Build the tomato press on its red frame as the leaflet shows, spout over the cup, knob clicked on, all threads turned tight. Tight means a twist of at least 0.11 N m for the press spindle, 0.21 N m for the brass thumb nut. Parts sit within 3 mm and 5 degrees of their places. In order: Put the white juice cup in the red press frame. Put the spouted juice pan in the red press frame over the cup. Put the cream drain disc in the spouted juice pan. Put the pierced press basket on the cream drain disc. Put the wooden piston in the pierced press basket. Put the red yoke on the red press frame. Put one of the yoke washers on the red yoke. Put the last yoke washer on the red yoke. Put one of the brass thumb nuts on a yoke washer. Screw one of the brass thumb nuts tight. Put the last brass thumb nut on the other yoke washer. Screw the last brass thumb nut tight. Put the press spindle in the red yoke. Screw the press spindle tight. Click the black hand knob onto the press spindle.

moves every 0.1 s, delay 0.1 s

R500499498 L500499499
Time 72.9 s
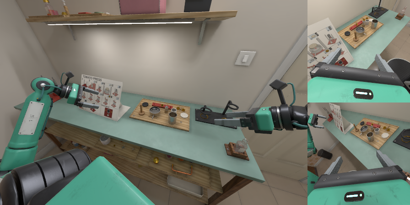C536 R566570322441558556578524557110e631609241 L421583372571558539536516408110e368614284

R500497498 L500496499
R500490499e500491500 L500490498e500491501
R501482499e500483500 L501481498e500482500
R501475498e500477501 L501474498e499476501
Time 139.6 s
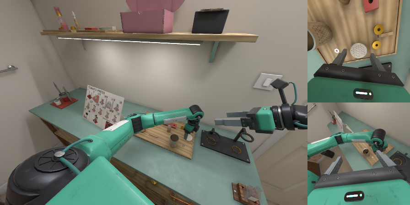C536 R566569322441558556578525557110e630609241 L563658364500600500575500567074e470611350

L499510500
L499504499
L499502499
hold
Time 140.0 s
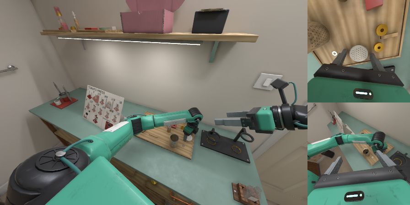C536 R566569322441558556578525557110e630609241 L562661364500600500575500567074e470612350

hold
L500499499500500500475
hold
hold
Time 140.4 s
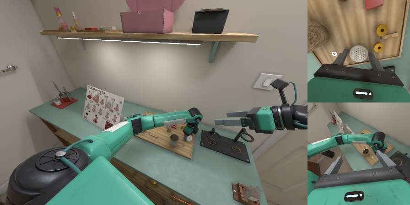C536 R566569322441558556578525557110e630609241 L562661364500600500575500567059e470612350

hold
L499498499
L499493499
L499487499
L499479500
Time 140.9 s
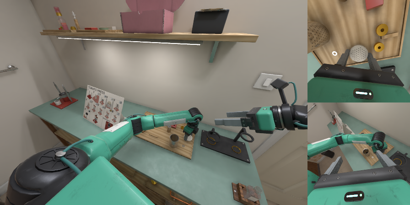C536 R566569322441558556578525557110e630609240 L562660364500600500575500567058e470611350

L498472500
L494467503
L488464505501500499500
L483457509504501496500
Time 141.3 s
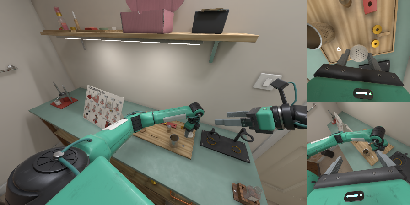C536 R566569322441558556578525557110e630609241 L561648365500600500575500567058e468606353

L480451511507502494500
L480447513510503491500
L480448513513504490500
L478450513514506490500
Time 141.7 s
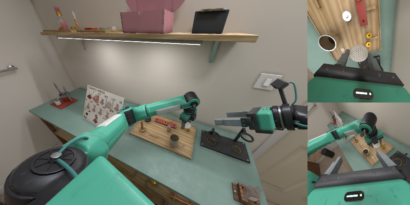C536 R566569322441558556578525557110e630609240 L553628370511599512576484563058e456599358

L476451513514507491500
L473451513513508494500
L470453513511509498500
L465456513508510502500
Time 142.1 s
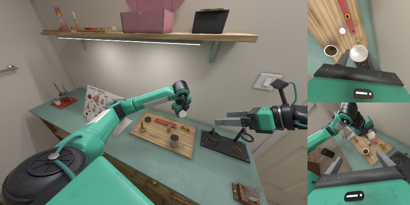C536 R566569322441558556578525557110e630609240 L543607376524593529579464549058e442591361

L460460512506510506500
L455465512505511508500e464465502
L452470512505511509500e459465499
L448476512504512509500
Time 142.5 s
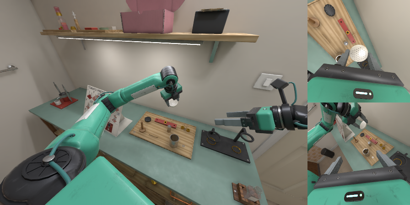C536 R566569322441558556578525557110e630609240 L525591382521592534589467533058e426578361

L447481511504512509500
L446486512504512510500
L447490511503512510500
L456493508502510508500
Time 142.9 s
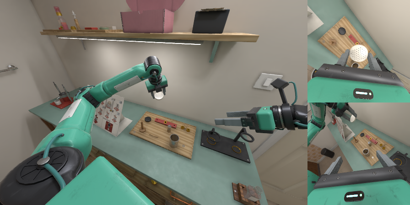C536 R566569322441558556578525557110e630609241 L503584387515592536597479514058e408572356

L468496506502507506500
L481498504502504504500
L491499501501502502500
L497499499
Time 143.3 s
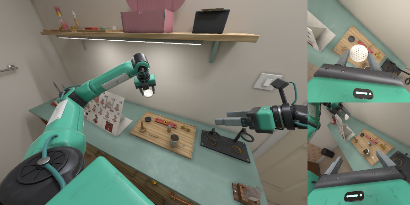C536 R566569322441558556578524557110e631609241 L491583390512592537599486505058e401570352

hold
hold
hold
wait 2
L502499498
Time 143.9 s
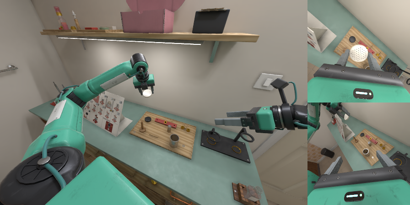C536 R566569322441558556578525557110e630609241 L490583390512592537599486505058e400570352

hold
hold
hold
B500501500
B499505500
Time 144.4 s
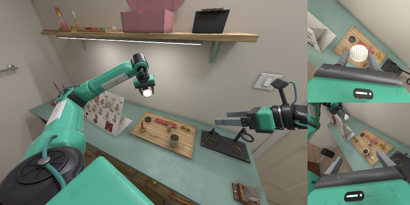C536 R566569322441558556578525557110e630609241 L491583390512592537599486505058e401570352

B497511500
B495518500
L497499499 B493524500
B492529500
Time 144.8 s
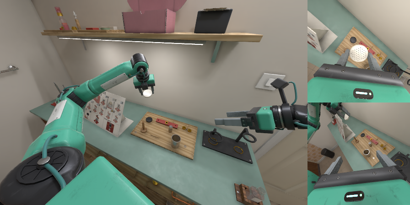C536 R566569322441558556578525557110e628609241 L490583390511592537599486505058e398570353

B490535500
B489540500
B487545500
B486550500
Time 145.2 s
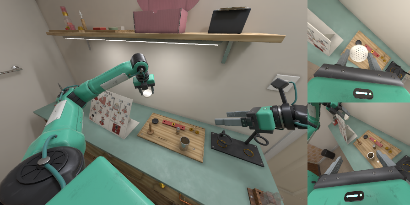C536 R566569322441558556578525557110e627609242 L490583390511592537599486505058e398570353

B485554500
B484558501
B483562501
B482565500
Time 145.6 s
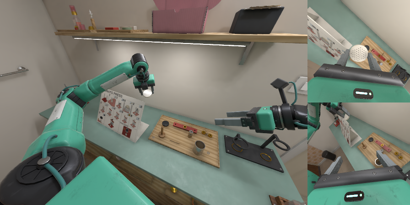C536 R566569322441558556578525557110e627609242 L490583390511592537599486505058e397570353

B481568500
B480570500
B480571500
B480572500
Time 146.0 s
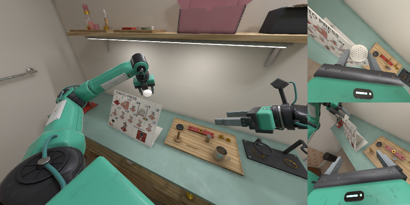C536 R566569322441558556578525557110e627609242 L491583390512592537599486505058e397570353

B480573501
B480573500
B480573500
B480572500
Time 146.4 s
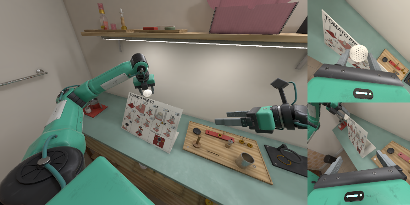C536 R566569322441558556578524557110e627609242 L491583390512592537599486505058e397570353

B480570501
B481568501
B482566500
B483563500
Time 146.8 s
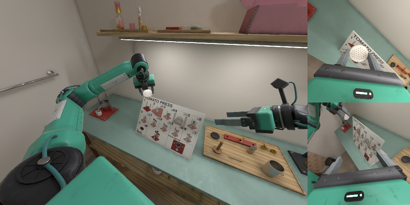C536 R566569322441558556578524557110e627609242 L491583390512592537599486505058e398570353

B483560500
B484556500
B485552500
B487547500
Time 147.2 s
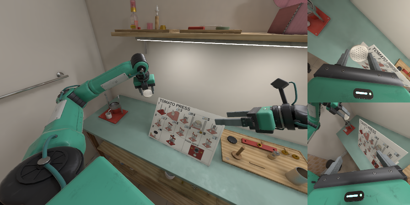C536 R566569322441558556578524557110e628609241 L491583390512592537599486505058e399570353

B489542500
B490537500
B491531501
B493526500
